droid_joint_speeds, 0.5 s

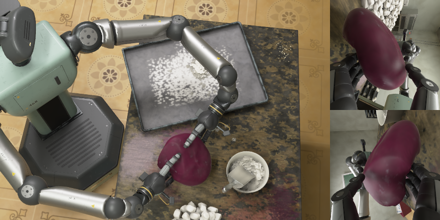R joints 79 3 -76 51 -49 40 -134, 611 227 144, -21 92 -33, 6 -33 -94, 96, tips 0 -57 145, 23 56 147, 0 56 147, -23 56 147. L joints 59 68 -50 77 -66 53 -146, 588 322 148, 21 -92 -32, 9 -30 95, 96, tips 0 58 145, 23 -56 146, 0 -55 147, -23 -55 147. Torso joints 570. Camera 996 -52 1848, -31 21 -93, 61 80 -2

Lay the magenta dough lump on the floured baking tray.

[-0.31, 0.04, 0.25, 0.68, 0.05, -0.64, 0.21, 0.25, 0.000, 0.000, 0.000, 0.000, 0.000, 0.000, 0.000, 0.000, 0.000, 0.000, 0.000, 0.000, -0.45, 0.45, 0.21, 0.28, 0.14, 0.30, -0.06, 0.24, 0.000, 0.000, 0.000, 0.000, 0.000, 0.000, 0.000, 0.000, 0.000, 0.000, 0.000, 0.000, 0.002]
